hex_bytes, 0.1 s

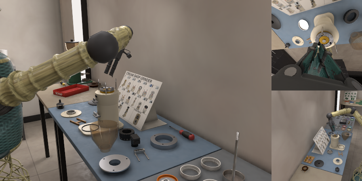R -153 268 1374, -41 91 -2, 5 0 -100, 7. Base. Camera 594, 0 27 96, 100 1 0

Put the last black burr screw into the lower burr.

80D83181A7F37FC7D8FFF800800800
